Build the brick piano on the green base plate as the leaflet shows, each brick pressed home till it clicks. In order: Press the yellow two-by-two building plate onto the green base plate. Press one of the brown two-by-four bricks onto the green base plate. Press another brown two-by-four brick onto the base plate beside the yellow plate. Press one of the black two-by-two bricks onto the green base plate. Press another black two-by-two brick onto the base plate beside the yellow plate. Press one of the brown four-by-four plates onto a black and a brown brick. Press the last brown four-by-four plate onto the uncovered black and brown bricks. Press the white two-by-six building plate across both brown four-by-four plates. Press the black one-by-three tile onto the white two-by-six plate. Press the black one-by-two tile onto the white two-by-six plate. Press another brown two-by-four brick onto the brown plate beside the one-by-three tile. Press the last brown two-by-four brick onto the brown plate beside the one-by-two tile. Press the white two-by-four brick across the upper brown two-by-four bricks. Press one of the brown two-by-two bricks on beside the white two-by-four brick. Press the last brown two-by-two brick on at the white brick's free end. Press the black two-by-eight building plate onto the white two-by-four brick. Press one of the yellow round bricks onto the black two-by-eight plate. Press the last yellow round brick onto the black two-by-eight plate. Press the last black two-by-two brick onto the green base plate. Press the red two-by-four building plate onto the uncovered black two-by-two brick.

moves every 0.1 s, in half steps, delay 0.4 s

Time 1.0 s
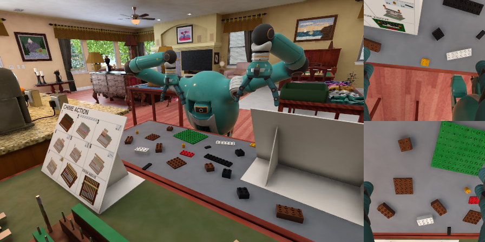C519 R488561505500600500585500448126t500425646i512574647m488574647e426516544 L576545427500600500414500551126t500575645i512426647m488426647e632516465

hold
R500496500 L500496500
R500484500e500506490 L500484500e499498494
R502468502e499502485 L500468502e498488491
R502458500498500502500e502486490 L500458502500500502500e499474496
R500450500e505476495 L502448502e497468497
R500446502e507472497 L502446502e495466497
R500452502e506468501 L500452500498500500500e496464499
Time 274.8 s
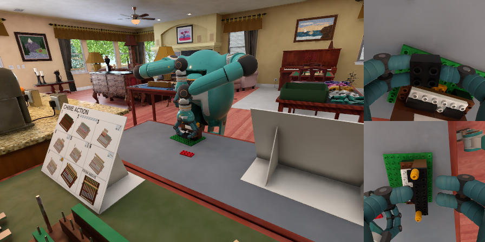C519 R502571505500600500568500574025t500478629i512520631m488520631e439523543 L504601469500600500414500552026t500523629i512479630m488479630e571515462

hold
L500500500500500500500
hold
hold
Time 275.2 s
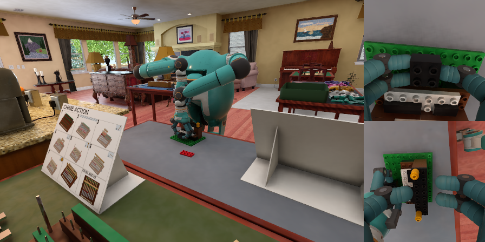C519 R502571505500600500568500574025t500478629i512520631m488520631e439523543 L501605475500600500425500566026t500523629i512479630m488479630e568518463

L498504498498502498500
L498508498497504495500
L498508500497504495500
L498506500
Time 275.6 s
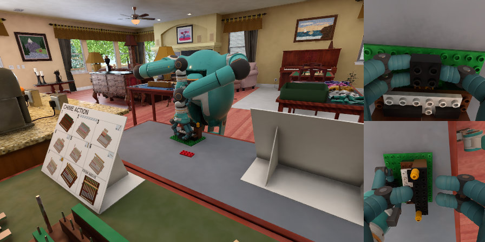C519 R502571505500600500568500574025t500478629i512520631m488520631e439523543 L501605475500600500426500567026t500523629i512479630m488479630e568518463

L498506500
L500508500
hold
Lt500491497i500509496m500509496
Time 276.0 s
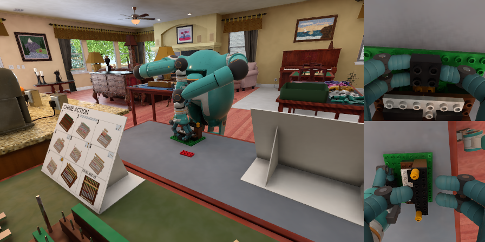C519 R502571505500600500568500574025t500478629i512520631m488520631e439523543 L500607474503600498427503568026t500523629i512479630m488479630e565519464

hold
hold
L500508500
L500514500t500486494i500512495m500512495
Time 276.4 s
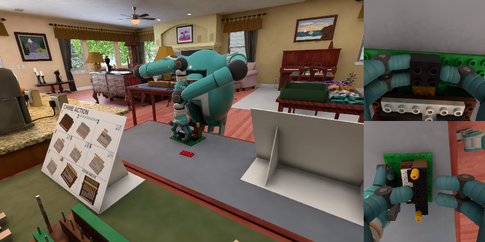C519 R502571505500600500568500574025t500478629i512520631m488520631e439523543 L500608474503600498427503569026t500523629i512479630m488479630e565519464

L500518500t500484492i500514494m500514493
L500520500t500483492
L502520500t500484493m500515494
L502522500t500483492i500515494
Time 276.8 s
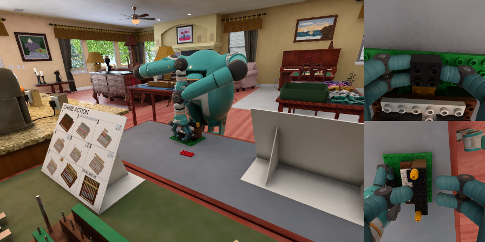C519 R502571505500600500568500574025t500478629i512520631m488520631e439523543 L500608474503600498427503568026t500523629i512480630m488480630e565520464

hold
L502522500
hold
hold
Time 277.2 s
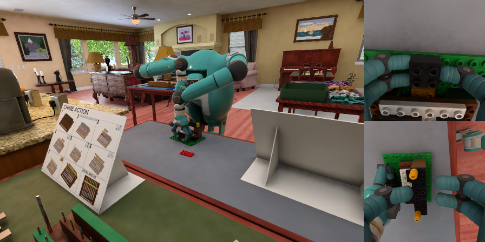C519 R503571505500600500568500574025t500478629i512520631m488520631e439523544 L500609474502600498427503569026t500522628i512479629m488479629e565520464

L502516500
L502508500t500487494i500512496m500512496
L502504500t500496498i500504499m500504499
L502502500t500501500i500499500m500499500
L500500500t500502500i500498500m500498500
Lt500503500i500497500m500497500
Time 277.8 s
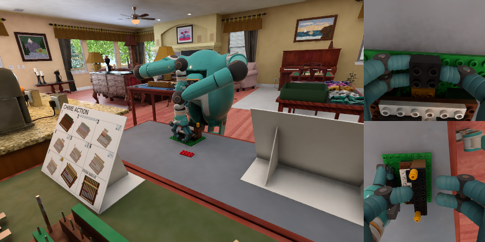C519 R502572505501600500568499574025t500478629i512520631m488520631e439523543 L500609474502600499427502569026t500522628i512479629m488479629e565520464

L500502500t500503500i500497500m500497500
hold
Li500498500m500498500
hold
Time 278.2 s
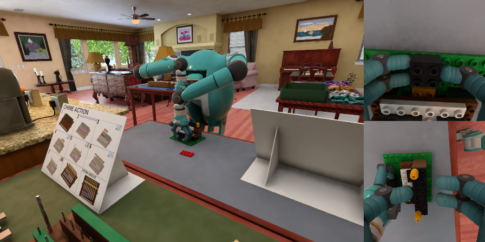C519 R502571505500600500568500574025t500478629i512520631m488520631e439523543 L500608474503600498427503568031t500525628i512477630m488477630e565520464

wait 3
L500504500
hold
hold
L500500500
hold
L500498500
L500496500
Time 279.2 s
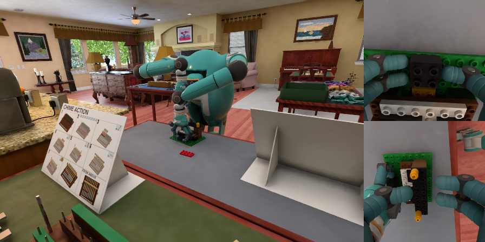C519 R502571505500600500568500574025t500478629i512520631m488520631e439523543 L500609474503600498427503568036t500527628i512475629m488474630e565520464

Lm500499500
Lt500501501i500499501m500499501
hold
Li500499501
L500498500
L500490500500500502500
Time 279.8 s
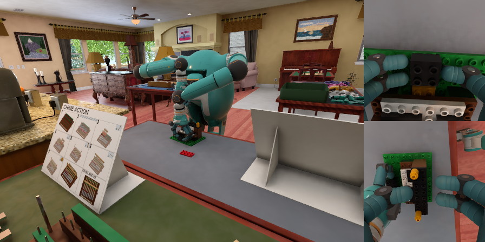C519 R502571505500600500568500574025t500478629i512520631m488520631e439523543 L500608474503600498427503568038t500528629i512474630m488473630e565520464

L500482500502500502500
L502478500503500503500
L502480498503500503500t500496500i500504500m500504500
L500488498502498502500t500495499i500503499m500503499
L500496498500496500500t500497500i500503500m500503500
L500500498t500496499i500503499m500503499
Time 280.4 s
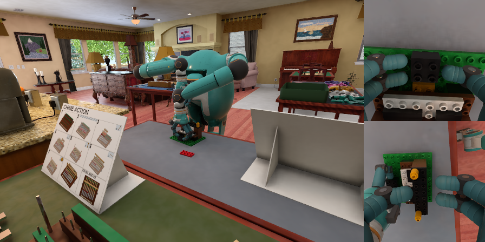C519 R502571505500600500568500574025t500478629i512520631m488520631e439523543 L500605474501600499427502569038t500528629i512474631m488473631e567518463

Lt500500501i500501501m500501501
L500506500t500498499i500503499m500503499
L500510500t500501501i500499501m500500501
L500508500i500499500m500499500
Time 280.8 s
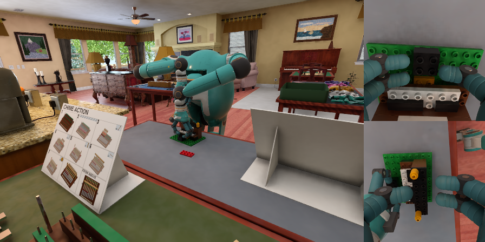C519 R502571505500600500568500574025t500478629i512520631m488520631e439523543 L501603474500600500426500567031t500524629i512477630m488476630e568517463

L500506500
Lt500496500i500504500m500504500
Lt500495500i500505500
Li500505500m500505500
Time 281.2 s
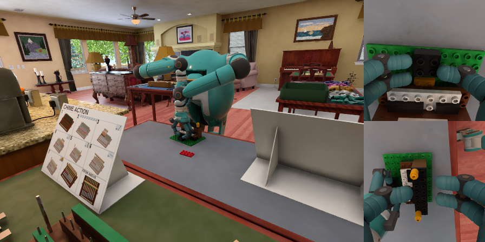C519 R502571505500600500568500574025t500478629i512520631m488520631e439523543 L501604474500600500426500567028t500523629i512478630m488478630e568518463

Lt500502500i500505500m500505500
Lt500500499i500502499m500502499
Lt500492496i500507496m500507496
Lt500485493i500511494m500511494
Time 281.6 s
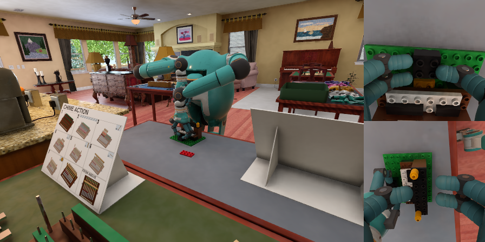C519 R502571505500600500568500574025t500478629i512520631m488520631e439523543 L500604474500600500426500567022t500520629i512481631m488481631e568518463

Lt500483491i500513493m500513493
L500502500t500483490i500515492m500515492
L500508500498500500500t500483490
L500512500497500497500
L500516500
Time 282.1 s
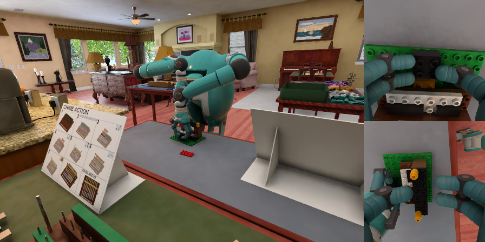C519 R502571505500600500568500574025t500478629i512520631m488520631e439523543 L501605474500600500426500567022t500520629i512482631m488482631e568518463

L500520500499500496500
L500520500
L500522498498500498500
hold
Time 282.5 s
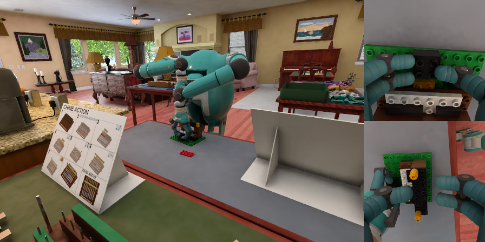C519 R502571505500600500568500574025t500478629i512520631m488520631e439523543 L501605474501600498426502567022t500520628i512481631m488481631e567518463

hold
L500514498502500500500
L500506498503500503500t500488495i500513495m500513495
L500500498t500496498i500505498m500505498
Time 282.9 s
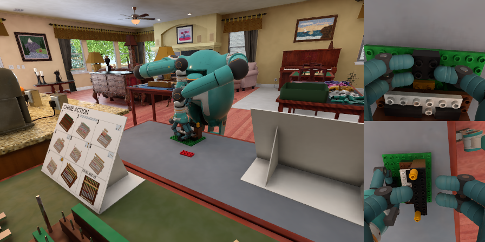C519 R503571505500600500568500574025t500478629i512520631m488520631e439523543 L500605474502600497426503568022t500519627i512480630m488480630e566518464

L500496498502500500500t500501499i500499500m500499500
L500494498t500502499i500497500m500497500
L500492500t500503500m500496500
L500494500t500502500i500497500
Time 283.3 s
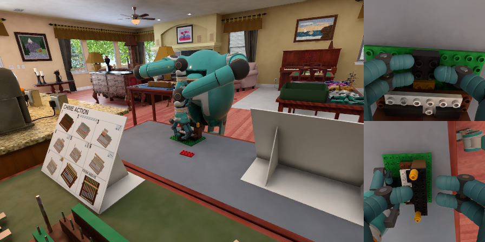C519 R502572505501600500568499574025t500478629i512520631m488520631e439523543 L500605474501600499426501568022t500520628i512481631m488481631e567518463

Lt500502501
hold
Lt500501502
L500500500t500504501i500496500m500497500
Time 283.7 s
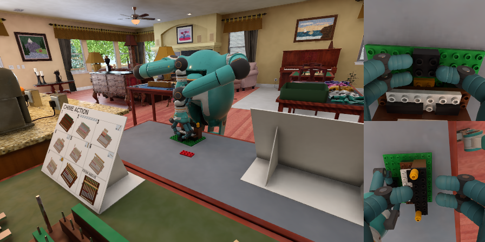C519 R502571505500600500568500574025t500478629i512520631m488520631e439523543 L501604474501600499426501568027t500522627i512478631m488478631e568517463

L500492498500498500500t500511503i500488504m500488504
L502486492t500512505i500488504
L504486472502494500500i500491504
L508490448502492500500m500496501
L511494425500490500500
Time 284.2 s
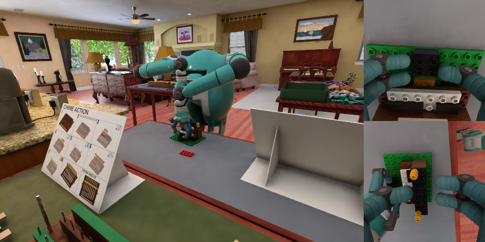C519 R502571505500600500568500574025t500478629i512520631m488520631e439523543 L501603474501600499426501567037t500527630i512473632m488473632e568517463

L513496409500488500500
L512498404500486500500
L511500406500488500500
L512504421500490500500
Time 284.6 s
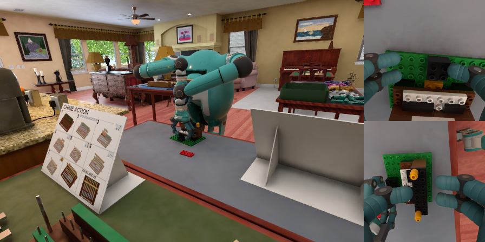C519 R502571505500600500568500574025t500478629i512520631m488520631e439523543 L502600463500600500422500563054t500536634i512465636m488465635e571516462

L510508441498492502500
L504514466498494502500
L501516486
L500512498
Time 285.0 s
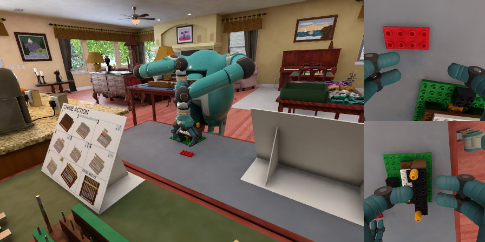C519 R502571505500600500568500574025t500478629i512520631m488520631e439523543 L506600443500600501417500555055t500536634i512464636m488465635e573518462

L500506500
hold
hold
L504504501
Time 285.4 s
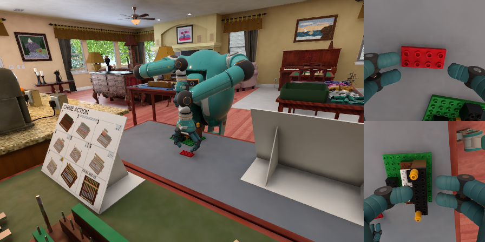C519 R502571505500600500568500574025t500478629i512520631m488520631e439523543 L506602438500600500415500553055t500536634i512464636m488465635e572520462

L508510500
L508522500
L504530501
L500528500500502498500
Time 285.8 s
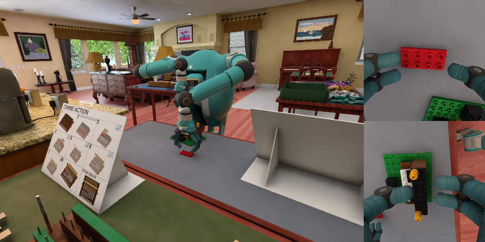C519 R502571505500600500568500574025t500478629i512520631m488520631e439523543 L506603439500600500415500553055t500536634i512464636m488465635e572520462

L500520500
L502514500500500500500
Lt500498499i500504495m500504496
Lt500496497i500505495m500505496
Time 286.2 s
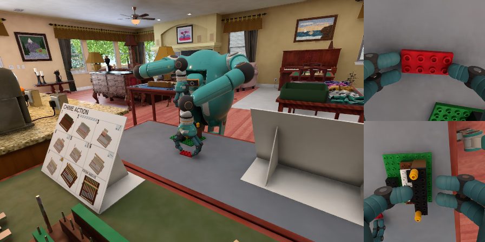C519 R502571505500600500568500574025t500478629i512520631m488520631e439523543 L507608438500600500416500554054t500536633i512464636m488465635e572523463

Li500499500m500502499
L502508500t500500502i500500501
Lt500498502i500502500m500502500
Lt500496502i500505499m500504500
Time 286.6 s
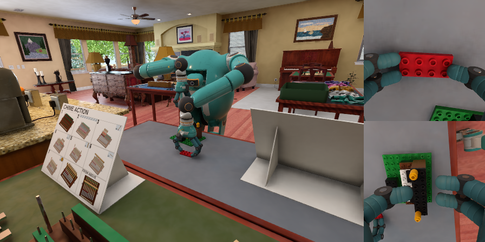C519 R502571505500600500568500574025t500478629i512520631m488520631e439523543 L507609439499600500416499554051t500534631i512467632m488466632e572523463

Lt500496501
Lt500495499i500504498m500505498
hold
hold
L500500500500500500500t500495500
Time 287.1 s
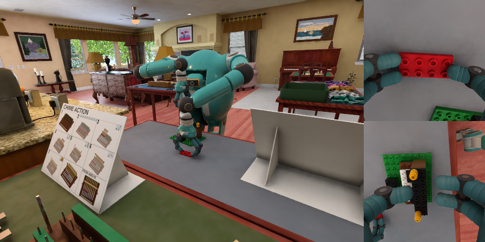C519 R502571505500600500568500574025t500478629i512520631m488520631e439523543 L507609439499600500416499554051t500535631i512466632m488466633e572523463

hold
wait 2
L500500500500500500500
hold
hold
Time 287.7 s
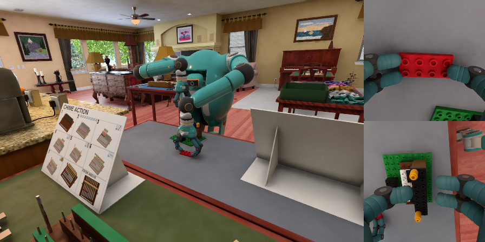C519 R502571505500600500568500574025t500478629i512520631m488520631e439523543 L507609439499600500416499554051t500535631i512467632m488466632e572523463

hold
Lt500497499i500503500m500503500
Lt500499500i500501500m500501500
Lt500501501i500499501m500499501
Lt500502503i500498503m500498503
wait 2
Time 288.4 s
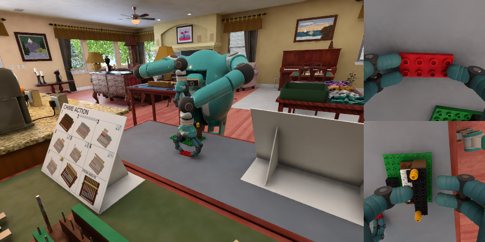C519 R502571505500600500568500574025t500478629i512520631m488520631e439523543 L507608439499600500416499554051t500535632i512467632m488467632e572523463

hold
L500502500500500498500t500503501
L502498500499500496500
L502486500t500504501
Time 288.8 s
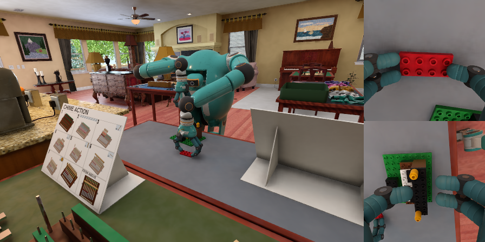C519 R502571505500600500568500574025t500478629i512520631m488520631e439523543 L507608439499600500416499554053t500534633i512465635m488464635e573523463

L500474500t500503501
L500474498t500500501
L500484500t500499500
L500492500
Lt500499499
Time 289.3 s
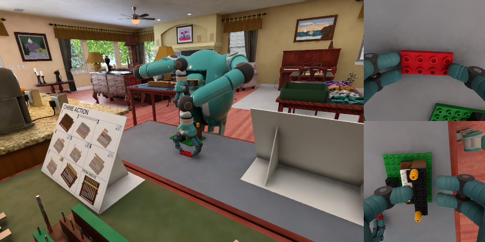C519 R502571505500600500568500574025t500478629i512520631m488520631e439523543 L507606438500600500416500554056t500537634i512465635m488465635e573521462

hold
hold
L500506500
L500514500
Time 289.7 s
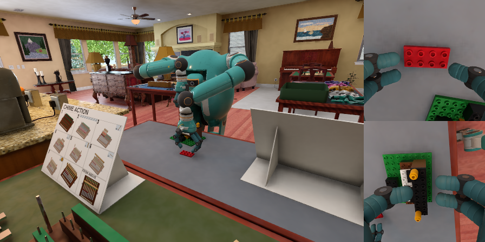C519 R502571505500600500568500574025t500478629i512520631m488520631e439523543 L507603438500600500416500554055t500537635i512465635m488465635e573520462

L500526502500498500500
L500530502
L500526500
L500518498
hold
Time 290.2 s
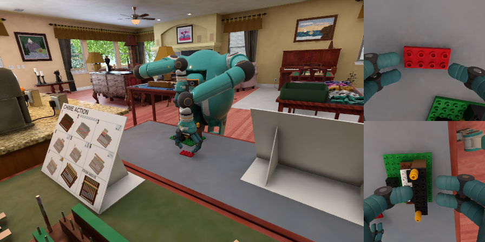C519 R502571505500600500568500574025t500478629i512520631m488520631e439523543 L507605438500600500416501554055t500537634i512465635m488465635e572521462

L502508500
Lt500495496
hold
hold
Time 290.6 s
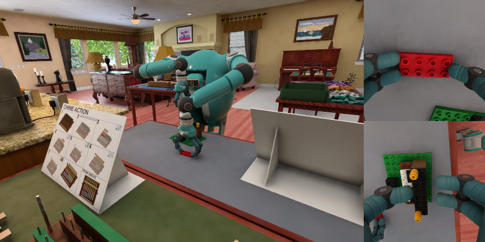C519 R502571505500600500568500574025t500478629i512520631m488520631e439523543 L507609438500600500415500553055t500536633i512465635m488465635e572523463

Lt500499503i500503500m500503500
Lt500497502i500505499m500505499
hold
Lt500496500
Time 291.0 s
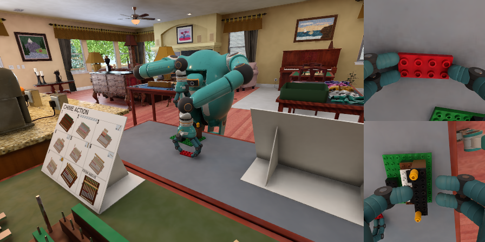C519 R502571505500600500568500574025t500478629i512520631m488520631e439523543 L507609439500600500415500553055t500536631i512464635m488464635e571524463

hold
hold
L502504500
L502502500
hold
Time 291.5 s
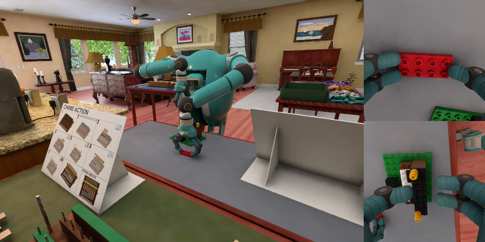C519 R502571505500600500568500574025t500478629i512520631m488520631e439523543 L507609439500600500415500553053t500536633i512466634m488466634e572523463

L502502498
Lt500495499i500503499m500503499
L502502500
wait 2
L500500500
L500498500
L500496500
L500492500
L500488500
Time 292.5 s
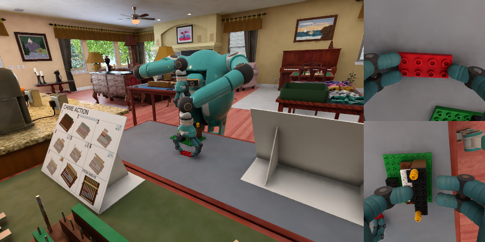C519 R502571505500600500568500574025t500478629i512520631m488520631e439523543 L507608438500600500415500553053t500536633i512466634m488466634e572523463

L500482502500502500500
L498470508500504500500
L496462519500506500500
L492466543500506500500
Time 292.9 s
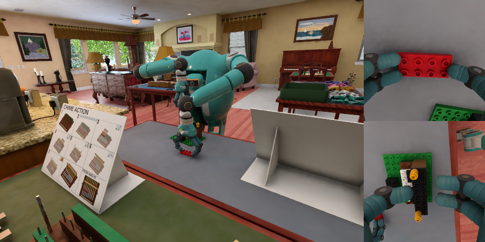C519 R502571505500600500568500574025t500478629i512520631m488520631e439523543 L507607438500600500415501553053t500536633i512466634m488466634e572522462

L489476565502508500500
L488484579502510500500
L486488587500512500500
L486492589500512498500
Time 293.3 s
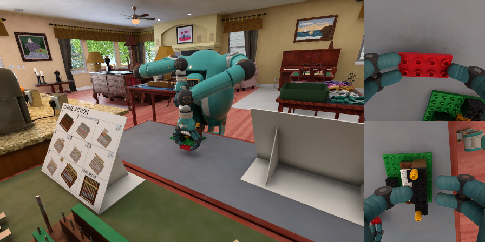C519 R502571505500600500568500574025t500478629i512520631m488520631e439523543 L506600444500600499417500556053t500536633i512466634m488466634e574518462

L485496585500510498500
L489502567502508500500
L493508550502506500500
L496514528
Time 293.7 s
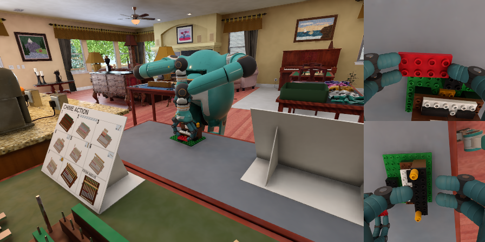C519 R502571505500600500568500574025t500478629i512520631m488520631e439523543 L503597462500600500423501563053t500536633i512466634m488466634e573515462

L498516510500502500500
hold
L500504500
hold
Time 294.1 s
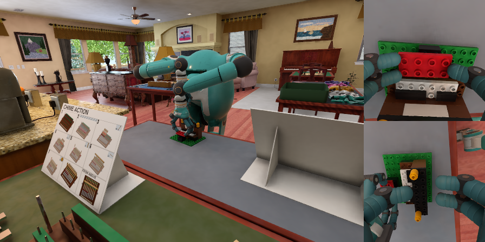C519 R502571505500600500568500574025t500478629i512520631m488520631e439523543 L501598474500600500425500567053t500536633i512466634m488466634e570516463

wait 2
L498504502500502500500
L497506503500502502500
L498508502
L500508500
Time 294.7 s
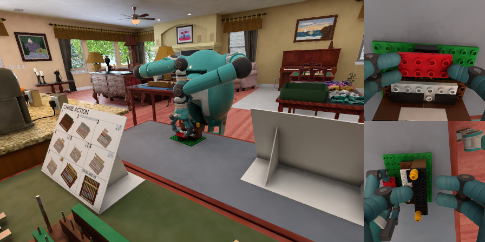C519 R502571505500600500568500574025t500478629i512520631m488520631e439523543 L501600474500600500426500567053t500536633i512466634m488466634e569517463

L500508500
L500506500
hold
hold
